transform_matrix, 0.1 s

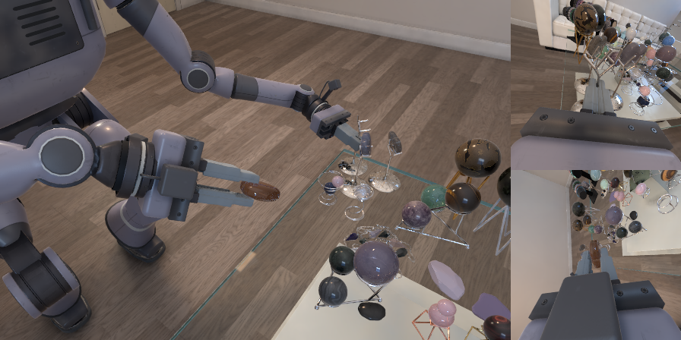R 569 45 283, 55 69 -46, 11 -61 -78, 20. L 554 494 74, 95 -26 -18, -25 -96 8, 3. Camera 787 -199 596, -48 59 -66, 80 61 -3
right matrix: 0.826 0.112 0.553 0.569 -0.382 -0.609 0.695 0.045 0.415 -0.785 -0.460 0.283; gripper: 0.020
left matrix: 0.196 -0.251 0.948 0.554 0.033 -0.964 -0.262 0.494 0.980 0.083 -0.181 0.074; gripper: 0.003

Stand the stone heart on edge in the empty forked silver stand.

right matrix: 0.827 0.104 0.552 0.569 -0.384 -0.613 0.690 0.046 0.410 -0.783 -0.467 0.284; gripper: 0.000
left matrix: 0.197 -0.251 0.948 0.553 0.031 -0.965 -0.262 0.494 0.980 0.081 -0.182 0.075; gripper: 0.000
